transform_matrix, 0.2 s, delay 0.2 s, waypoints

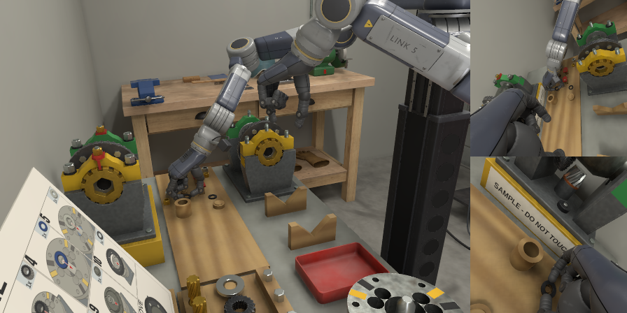R 616 -60 11, 1 0 -100, 99 14 1, 9, tips 17 29 107, 18 63 107, 7 44 66, -10 40 59, -21 41 53. L 439 201 290, 0 0 -100, -50 86 0, 28, tips 15 -17 124, 15 -76 125, 6 -44 74, -10 -40 66, -21 -39 60. Base. Camera 720 835 505, -25 -89 -39, -96 29 -5
right matrix: -0.142 0.990 0.014 0.616 0.990 0.142 0.002 -0.060 0.000 0.014 -1.000 0.011; gripper: 0.009; thumb: 0.017 0.029 0.107; index: 0.018 0.063 0.107; middle: 0.007 0.044 0.066; ring: -0.010 0.040 0.059; little: -0.021 0.041 0.053
left matrix: -0.864 -0.503 -0.003 0.439 -0.503 0.864 0.003 0.201 0.001 0.004 -1.000 0.290; gripper: 0.028; thumb: 0.015 -0.017 0.124; index: 0.015 -0.076 0.125; middle: 0.006 -0.044 0.074; ring: -0.010 -0.040 0.066; little: -0.021 -0.039 0.060
base: 0.000 0.000 0.000

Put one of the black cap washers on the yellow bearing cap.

right matrix: -0.369 0.929 0.012 0.601 0.929 0.369 0.002 -0.060 -0.003 0.012 -1.000 0.049; gripper: 0.000; thumb: 0.017 0.032 0.105; index: 0.019 0.059 0.106; middle: 0.007 0.045 0.064; ring: -0.010 0.043 0.057; little: -0.021 0.041 0.052
left matrix: -0.871 -0.491 0.004 0.438 -0.491 0.871 -0.001 0.200 -0.003 -0.003 -1.000 0.290; gripper: 0.027; middle: 0.006 -0.044 0.075; little: -0.021 -0.039 0.059
